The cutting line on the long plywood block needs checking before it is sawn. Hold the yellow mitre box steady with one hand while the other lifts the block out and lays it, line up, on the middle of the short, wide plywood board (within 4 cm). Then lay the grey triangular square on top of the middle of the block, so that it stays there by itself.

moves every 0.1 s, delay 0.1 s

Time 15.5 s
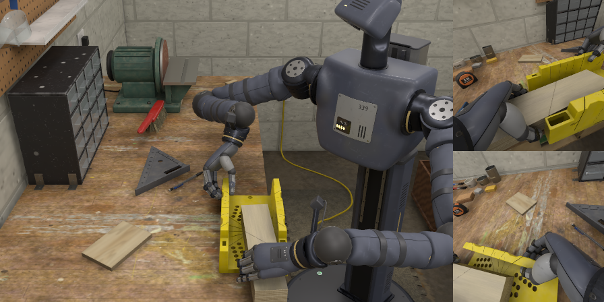C531 R495691527527569433406535499018t515530624i521560625m504566625r487569622l472568609e487672630 L518699467491587548599510500070t515499624i521413625m504414625r488412622l472396602e628681459

Lt500501500i500498500m500501500r500505500
Lt501488501i500506500m500503500r500506500
Lt501475500i500514499m500506499
L502500499t502465497i500518498m500509498l500501501e476491501
L501493497501500500500m500510498r500505499e474489501
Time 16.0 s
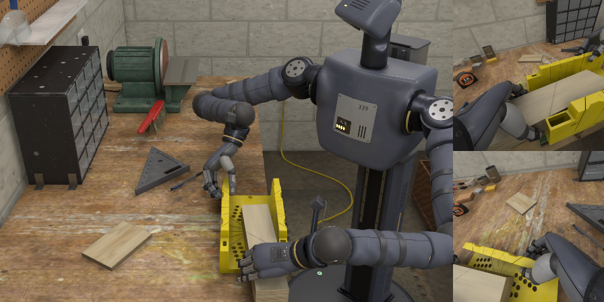C531 R495691527527569433406535499018t515530624i521560625m504566625r487569622l472568609e487672630 L518699467491587548599510500066t515497625i521415625m504417626r488419622l472396602e628681459

L500483494502499501500t502467496i499518498m500511498e470487501
L499469491503499501500l500502501e467481500
L499459489504500501500i500518498l499502501
Ri499492497r501497499l500498500 L498454488506500501500t501466496
L496455489506499501500r500504500l498502501
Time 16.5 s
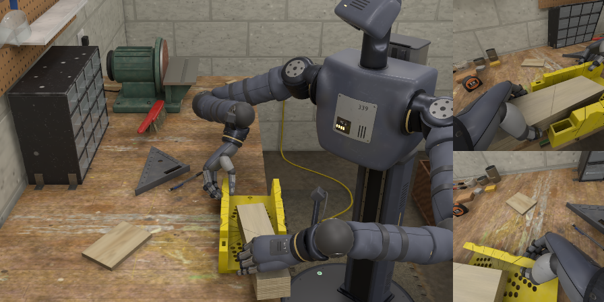C531 R495691527527569433406535499018t515529624i521560625m504566625r487569622l472568609e487672630 L517688463491586550599510500065t516497625i519416625m503418625r487420621l473399604e625675457

L487462495506495501500
L477470503505490501500
L467482511503485501500
L462492517501482501500t498465496m502508498r501504500l499500500
L460498520501481501500
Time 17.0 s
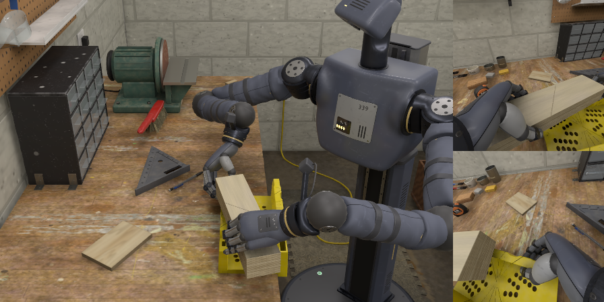C531 R495691527527569433406535499018t515529624i521560625m504566625r488568621l472568609e487672630 L506671462483582554598511514065t516498625i520417625m503419625r487421621l472401605e616667457

L459499520502481501500e453487518
L459498520501481501500e449484521
L460498520501481501500e446484525
L460498520501481501500e444483530
L460498520501481502500
